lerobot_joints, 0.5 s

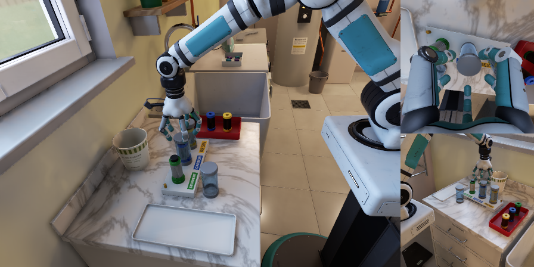R joints 9 34 88 0 58 130, 647 -96 177, 0 0 -100, -76 -65 0, 79, tips 0 -48 146, 45 -15 146, 29 38 146, -27 39 146, -45 -14 146. Torso joints 846. Base. Camera 479 556 650, 12 -80 -59, -99 -9 -8
{"j1.pos": 9.3, "j2.pos": 33.6, "j3.pos": 88.4, "j4.pos": 0.0, "j5.pos": 57.8, "j6.pos": 130.0, "grip.pos": 50, "thumb_x.pos": 0.0, "thumb_y.pos": -47.7, "thumb_z.pos": 146.1, "index_x.pos": 45.5, "index_y.pos": -15.2, "index_z.pos": 146.1, "middle_x.pos": 28.6, "middle_y.pos": 38.2, "middle_z.pos": 146.3, "ring_x.pos": -27.3, "ring_y.pos": 39.2, "ring_z.pos": 146.2, "little_x.pos": -45.2, "little_y.pos": -14.1, "little_z.pos": 146.0, "t1.pos": 846.5, "forward.pos": 0.0, "left.pos": 0.0, "turn_left.pos": 0.0}

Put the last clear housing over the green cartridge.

{"j1.pos": 5.0, "j2.pos": 25.5, "j3.pos": 98.1, "j4.pos": -0.1, "j5.pos": 56.3, "j6.pos": 88.4, "grip.pos": 51, "thumb_x.pos": 0.0, "thumb_y.pos": -48.0, "thumb_z.pos": 146.5, "index_x.pos": 46.3, "index_y.pos": -15.3, "index_z.pos": 146.0, "middle_x.pos": 29.1, "middle_y.pos": 38.9, "middle_z.pos": 146.3, "ring_x.pos": -27.6, "ring_y.pos": 39.2, "ring_z.pos": 146.1, "little_x.pos": -46.1, "little_y.pos": -14.3, "little_z.pos": 146.2, "t1.pos": 846.4, "forward.pos": -0.1, "left.pos": 0.0, "turn_left.pos": 0.0}
